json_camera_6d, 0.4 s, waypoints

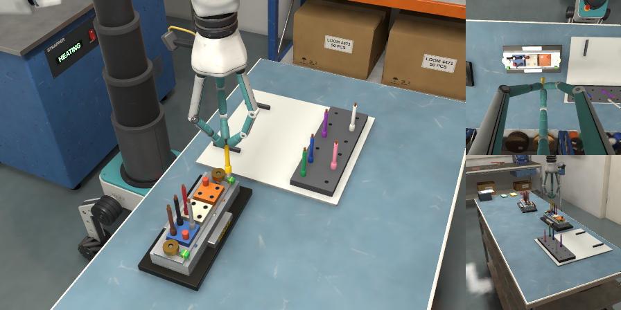R -12 -27 842, 5 74 67, 82 -42 40, 3, tips 0 -8 199, 6 3 199, -7 4 199. Base. Camera 754, -5 -74 -67
{"arm": {"position": [-0.012, -0.027, 0.842], "rotation": [-0.575, -0.523, 0.629, 0.816, -0.418, 0.399], "gripper": 0.003, "thumb": [0.000, -0.008, 0.199], "index": [0.006, 0.003, 0.199], "middle": [-0.007, 0.004, 0.199]}, "base": [0.000, 0.000, 0.000]}

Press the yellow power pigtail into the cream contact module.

{"arm": {"position": [-0.066, 0.039, 0.851], "rotation": [-0.580, -0.524, 0.624, 0.813, -0.416, 0.408], "gripper": 0.000, "thumb": [0.000, -0.007, 0.199], "index": [0.003, 0.002, 0.198], "middle": [-0.004, 0.002, 0.198]}, "base": [0.000, 0.000, 0.000]}
